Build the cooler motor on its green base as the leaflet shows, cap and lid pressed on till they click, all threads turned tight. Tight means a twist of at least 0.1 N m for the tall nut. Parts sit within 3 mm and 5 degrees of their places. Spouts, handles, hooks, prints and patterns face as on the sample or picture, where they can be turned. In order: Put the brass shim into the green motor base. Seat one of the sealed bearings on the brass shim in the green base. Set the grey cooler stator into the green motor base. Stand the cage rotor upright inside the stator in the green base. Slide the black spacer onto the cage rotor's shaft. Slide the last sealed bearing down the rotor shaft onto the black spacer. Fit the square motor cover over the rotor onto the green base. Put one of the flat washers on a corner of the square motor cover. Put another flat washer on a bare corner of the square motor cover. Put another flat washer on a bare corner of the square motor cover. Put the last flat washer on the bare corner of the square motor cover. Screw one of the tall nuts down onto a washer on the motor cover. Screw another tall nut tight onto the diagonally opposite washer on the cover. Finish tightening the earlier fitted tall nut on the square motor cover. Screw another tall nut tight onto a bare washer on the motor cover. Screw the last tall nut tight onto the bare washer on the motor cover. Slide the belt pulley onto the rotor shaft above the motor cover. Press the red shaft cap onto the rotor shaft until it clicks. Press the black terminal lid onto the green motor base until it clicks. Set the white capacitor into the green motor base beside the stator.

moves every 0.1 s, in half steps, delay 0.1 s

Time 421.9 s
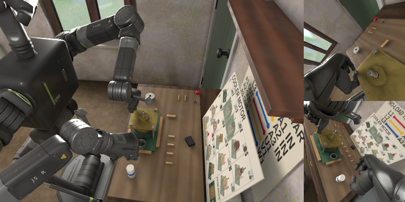C545 R475648333500600500589500546009t517530606i518565608m506543574r490540566l479539559e400600264 L475664400489599504469500405002t518466606i519443608m506456571r490460563l479461557e475584443

Lm500500497
Lm500500497r500500497l500500498
Lm500500497r500499497l500500498
L499500504500514500500e497492497
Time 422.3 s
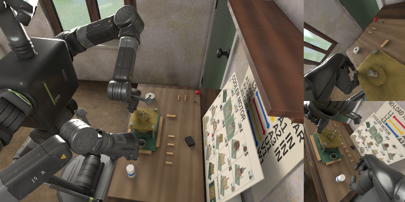C545 R475648332500600500589500546009t517530606i518565608m506543574r490540566l479539559e400600264 L475663399489599504469500405002t518466607i518443608m506456568r490460560l479460555e475584443

L499500504500534500500m500500497r500499498l500499498
L501500504500560500500
L501500504500578500500
L503500505500588500500t503474481m500499498r500499499l500499499
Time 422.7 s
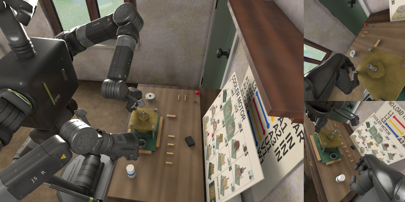C545 R475648332500600500589500546009t517530606i518565608m506543574r490540566l479539559e400600264 L475663400490599506450500413002t518466607i518442609m506456565r490459558l478460552e474582444

L503500503500592500500e494482534
L501500502500592500500
L501500502500594500500r500499499l500499499e492482554
L501500502500592500500
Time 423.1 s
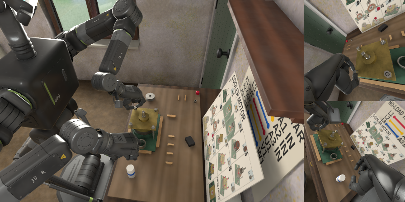C545 R475648333500600500589500546009t517530606i518565608m506543574r490540566l479539559e400600264 L476663400495599511409500458002t518466607i518442609m506455563r490458557l478459552e473578451

L502500501500590500500
L502500501500592500500e488498582
L502500501500592500500
L500500500500592500500
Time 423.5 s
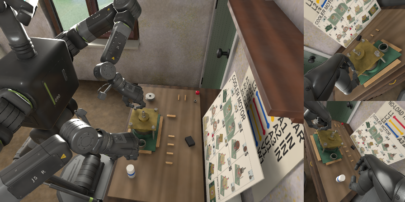C545 R475648333500600500589500546009t517530606i518565608m506543574r490540566l479539559e400600264 L477663400503599512404500528002t518465607i518442609m506455563r490458556l478458551e472577465

L500500500500592500500e477508593
L500500500500592500500
L498502499500592500500e470490558
L498502499499582502500
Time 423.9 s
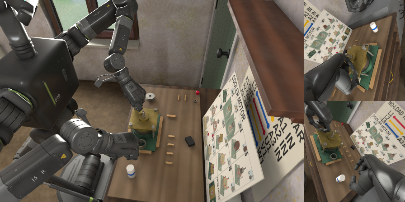C545 R475648333500600500589500546009t517530606i518565608m506543574r490540566l479539559e400600264 L478664399510599508438500579002t518465607i518442609m506455563r490458556l478458551e467578483

L498502499499566502500
L496502499500552500500
L496502501500548500500
L498502501500540500500e483444451
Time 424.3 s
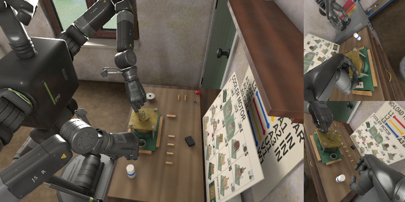C545 R475648333500600500589500546009t517530606i518565608m506543574r490540566l479539559e400600264 L478664399512599503479500598002t517465607i518442609m506455563r490458556l478458551e462572486

L498500499500532500500
L498500499500526500500
L498500499499524502500
L498500499499524502500e521578548
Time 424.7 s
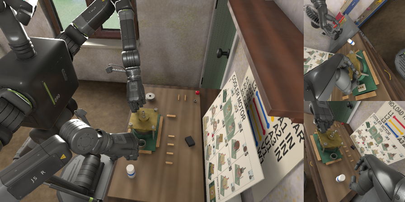C545 R475648333500600500589500546009t517530606i518565608m506543574r490540566l479539559e400600264 L478664398513599499501500600002t517465607i518442609m506455563r490458556l478458551e462569484

L498500499502526501500e518572537
L498500499502526501500e516568530
L498502499502538501500e519576522
L496502499500560500500
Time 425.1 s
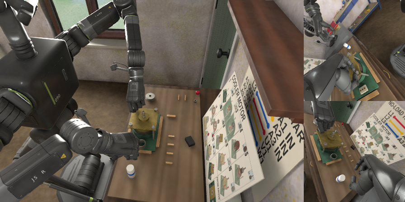C545 R475648333500600500589500546009t517530606i518565608m506543574r490540566l479539559e400600264 L478663398512599498519500598002t518465607i518442609m506455563r490458556l478458551e465583492

L496502501499578502500
L496502501499588502500
L494502500501592502500e533542451
L494502500502594501500
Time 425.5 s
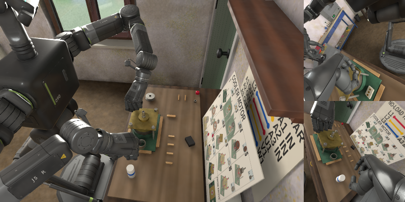C545 R475648333500600500589500546009t517530606i518565608m506543574r490540566l479539559e400600264 L477664398510599492566500575002t518465607i518442609m506455563r490458556l478458551e470599491

L494500500500588500500
L496500501499574502500e523514442
L495500503500554500500
L495500503502530501500
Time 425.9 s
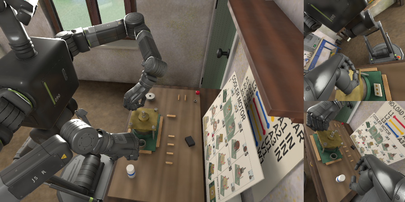C545 R475649333500600500589500546009t517530606i518565608m506543574r490540566l479539559e400600264 L477664397504599488594500534002t518465607i518442609m506455563r490458556l478458551e476603480

hold
hold
Lt502478486i505522484
Lt501491495i502509495
Lt500501500i500499500
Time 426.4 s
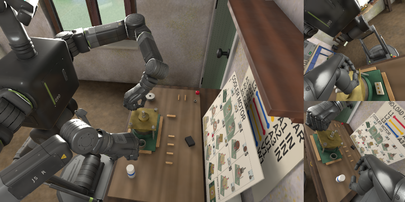C545 R475648333500600500589500546009t517530606i518565608m506543574r490540566l479539559e400600264 L476664397502599488598500521002t518465607i518442609m506455563r490458556l478458551e477603476

hold
Lt500502500i500498500
L498500501t500503500i500497500
Lt500505500i499494499m500500501r500500501l500501501
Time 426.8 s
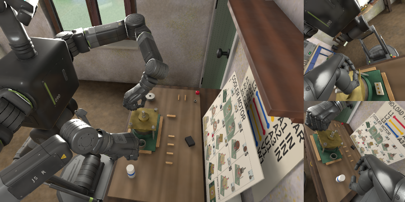C545 R475648333500600500589500546009t517530606i518565608m506543574r490540566l479539559e400600264 L476664397502599488598500521004t518467607i518441609m506455563r490458556l478458551e477603476

Lt500506501m500501505r500500503l501502503
Lt500503500m500501506r500501504l501502506
Lt500499500i500499500m500500506r500502507l500501503
Li500501500m500500506l501502503
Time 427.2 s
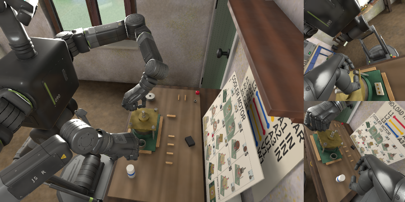C545 R475648333500600500589500546009t517530606i518565608m506543574r490540566l479539559e400600264 L476664397502599488598500521012t518473607i517435608m506456568r490458559l479460555e477604476

Li500501500m500500505r499499503l501501503
L499498502500498500500r500500502l501501504
L499498502500482500500r500500502l500500502
L499498502498460499500m500500501l500500501
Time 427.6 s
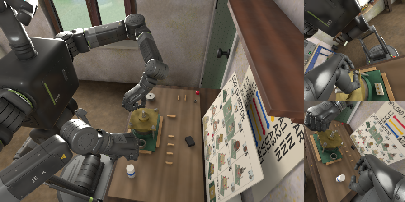C545 R475648333500600500589500546009t517530606i518565608m506543574r490540566l479539559e400600264 L476664397502599488598500521010t518471607i518436608m506456573r490459564l479461558e477604476

L499498504499440498500l500500501e480488555
L501498504501424498500
L501498504500418500500
L501498504498418501500e472472554
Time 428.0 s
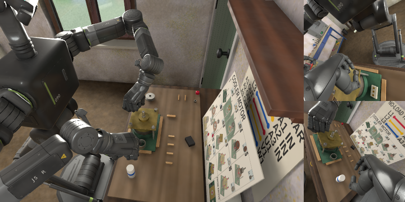C545 R475648333500600500589500546009t517530606i518565608m506543574r490540566l479539559e400600264 L477664397508599491579499562009t518470607i518436608m507456574r490459566l479461560e474602485

L501498504498418499500
L499496502500416500500e470440531
L498498501500426500500
L499496502498436499500e477422493
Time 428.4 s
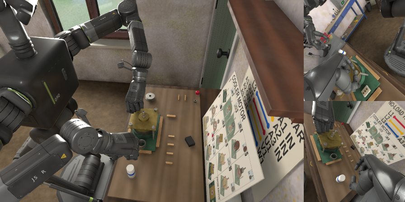C545 R475649333500600500589500546009t517530606i518565608m506543574r490540566l479539559e400599264 L477664398512599496534499594009t518470607i518436608m507456574r490459566l479461560e468594493

L500496500498444499500e477398466
L499498502500448500500e478398454
L499500504501452502500e485438466
L497498503499456502500e499498498
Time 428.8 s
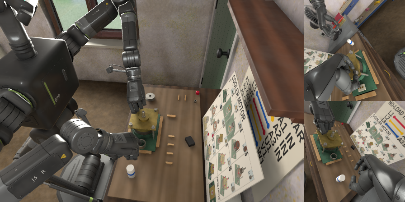C545 R475648333500600500589500546009t517530606i518565608m506543574r490540566l479539559e400600264 L478664398513599500501500600009t518470607i518436608m507456574r490459566l479461560e464576489

L499500502500454500500e513544520
L503498505500440500500e520560518
L503498505498428499500
L501496502499428498500
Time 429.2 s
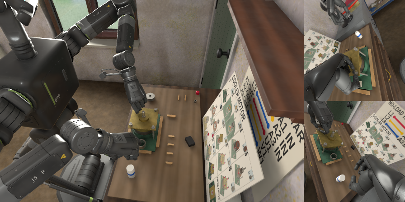C545 R475648333500600500589500546009t517530606i518565608m506543574r490540566l479539559e400600264 L477664399510599506461499592009t518470607i518436608m507456574r490459566l479461560e465581490

L500496500499442498500
L498498499500464500500
L500498500500486500500
hold
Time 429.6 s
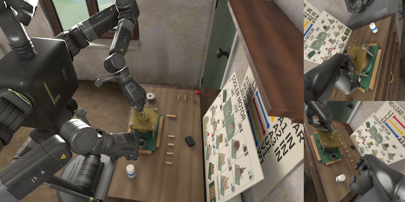C545 R475648332500600500589500546009t517530606i518565608m506543574r490540566l479539559e400600264 L478664399509599508433500574009t518470607i518436608m507456574r490459566l479461560e469585486

hold
hold
Lt500495500i501505500
hold
Li501505500
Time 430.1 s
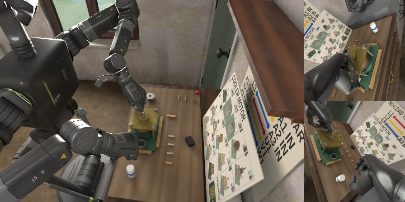C545 R475648333500600500589500546009t517530606i518565608m506543574r490540566l479539559e400600264 L478664399509599508433500574009t518470607i518436608m507456574r490459566l479461560e469585486

Lt500502500i501505500
Li500505500
Lt500497497i500505497
Lt501485492i502513491m500500498r500500498l500499498
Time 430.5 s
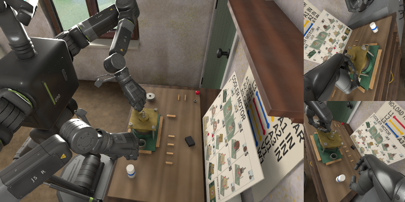C545 R475648333500600500589500546009t517530606i518565608m506543574r490540566l479539559e400600264 L478664399509599508433500574005t518469607i519442609m507456574r490459566l479461560e469585486

Lt503476486i505520484m500500497r500500497l501500497
Lt503477485i504521484m500500497
Lt503475483i503523481m500500497r500500497l501499497
Lm500500497r500500497l501500497
